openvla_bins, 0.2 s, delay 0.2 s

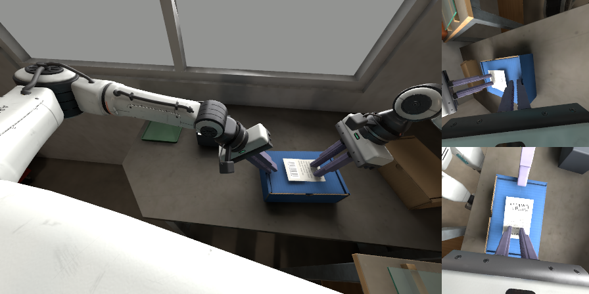R 293 65 500, -27 57 78, 2 -80 60, 21. L 150 63 499, 66 47 59, -75 38 53, 9. Base. Head 17 53. Camera 1272, 0 -61 -80

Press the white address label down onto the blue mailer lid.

124 128 128 128 128 128 44 128 128 128 128 128 128 20 128 128 128 128 128
